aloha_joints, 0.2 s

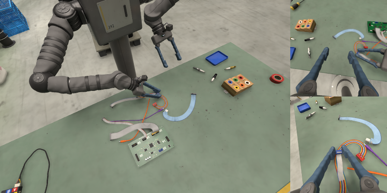R joints 69 44 -98 115 54 -32 -146, 504 5 19, 35 70 -62, 89 -45 0, 21. L joints 124 29 -126 144 -153 91 87, 455 133 167, 66 5 -75, -6 -99 -13, 70. Camera 898 -252 692, -51 22 -83, 51 85 -9
[2.157, 0.510, -2.200, 2.508, -2.667, 1.589, 1.523, 0.56, 1.212, 0.764, -1.710, 2.010, 0.941, -0.553, -2.545, 0.17]

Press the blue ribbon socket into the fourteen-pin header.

[2.156, 0.510, -2.201, 2.507, -2.667, 1.589, 1.522, 0.56, 1.206, 0.762, -1.717, 2.001, 0.938, -0.554, -2.550, 0.13]
